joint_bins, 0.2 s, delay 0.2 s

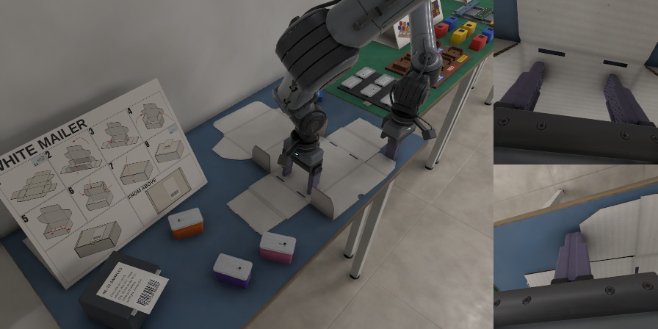R joints -15 22 -82 92 28 -66 101, 9 -30 812, -1 0 -100, 71 71 -1, 0. L joints 55 15 -125 83 -41 -28 21, 276 92 815, 0 0 -100, 71 -71 0, 80. Torso joints 658. Base. Camera 372 843 1563, 4 -73 -68, -100 -6 0

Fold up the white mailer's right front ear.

133 130 121 136 133 120 128 0 128 128 128 128 128 128 128 217 128 128 128 128
